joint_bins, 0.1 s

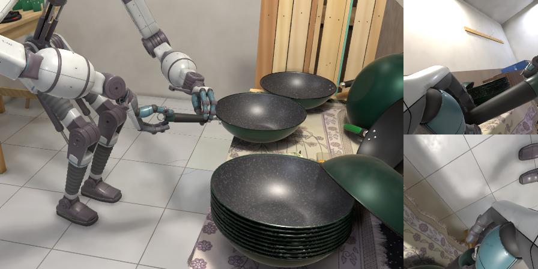R joints 80 70 -95 124 -136 20 36, 552 -164 670, 70 69 -19, -36 11 -93, 45, tips 22 25 154, 30 90 155, 5 91 155. L joints 40 30 -43 100 -46 6 88, 656 -55 652, 42 -67 -61, -58 32 -75, 23, tips 22 -37 153, 29 -80 155, 7 -80 154. Torso joints 373. Base. Camera 1251 -1411 1347, -36 81 -46, 91 42 2

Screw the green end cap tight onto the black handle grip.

128 128 128 128 128 128 128 91 128 129 128 128 126 128 129 126 128 128 128 128 128 128 128 128 17 128 128 128 128 128 128 128 128 128 128 128 128 128
